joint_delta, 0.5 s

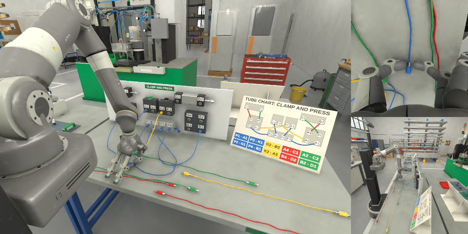R joints -17 57 -21 124 -91 -22 -50, 437 -20 787, -3 2 -100, -92 39 4, 14, tips 0 -20 158, 30 123 158, 0 18 161, -30 123 158. Torso joints 875. Base. Camera -166 -378 1392, 87 19 -45, 21 -98 -2

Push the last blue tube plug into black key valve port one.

R500500500500500500500486t500506500i500501499m500491500r500503497 B500500500
